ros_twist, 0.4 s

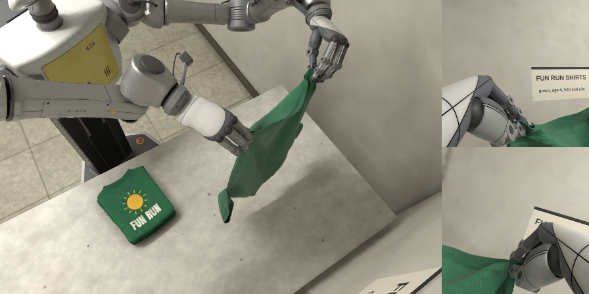R 676 1 573, 51 28 -81, 86 -16 49, 0, tips 20 55 130, 25 65 137, 5 58 134, -11 54 132. L 720 259 574, 23 -76 -61, -81 20 -55, 0, tips 17 -43 135, 26 -57 136, 5 -53 136, -12 -51 132. Base. Camera 817 -301 1165, -25 39 -89, 81 58 3

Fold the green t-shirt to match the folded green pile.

right_twist: {linear: {x: 0.000, y: 0.001, z: -0.002}, angular: {x: 0.00, y: 0.00, z: 0.00}}
right_gripper: {position: 0.000}
right_thumb: {thumb_x: 0.000, thumb_y: 0.000, thumb_z: 0.000}
right_index: {index_x: 0.000, index_y: 0.000, index_z: 0.000}
right_middle: {middle_x: 0.000, middle_y: 0.000, middle_z: 0.000}
right_ring: {ring_x: 0.000, ring_y: 0.000, ring_z: 0.000}
left_twist: {linear: {x: 0.000, y: -0.001, z: 0.000}, angular: {x: 0.00, y: 0.00, z: 0.00}}
left_gripper: {position: 0.000}
left_thumb: {thumb_x: 0.000, thumb_y: 0.000, thumb_z: 0.000}
left_index: {index_x: 0.000, index_y: 0.000, index_z: 0.000}
left_middle: {middle_x: 0.000, middle_y: 0.000, middle_z: 0.000}
left_ring: {ring_x: 0.000, ring_y: 0.000, ring_z: 0.000}
cmd_vel: {linear: {x: 0.000, y: 0.000}, angular: {z: 0.000}}
